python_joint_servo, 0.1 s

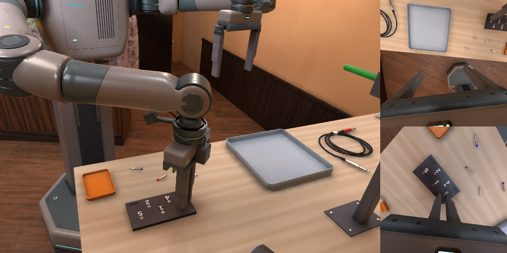R joints 79 9 -85 61 -101 88 24, 731 -35 36, 0 -1 -100, -46 89 0, 14. L joints 95 51 -79 114 99 -102 65, 538 272 245, 0 0 -100, 0 -100 0, 128. Torso joints 682. Camera 1105 -337 499, -68 55 -49, 60 80 7
right.servo_j([1.381, 0.164, -1.484, 1.064, -1.766, 1.528, 0.413])
right.gripper.move(0.014)
left.servo_j([1.666, 0.892, -1.384, 1.993, 1.734, -1.781, 1.127])
left.gripper.move(0.128)
torso.move(0.682)

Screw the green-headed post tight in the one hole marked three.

right.servo_j([1.395, 0.168, -1.516, 1.070, -1.743, 1.510, -0.174])
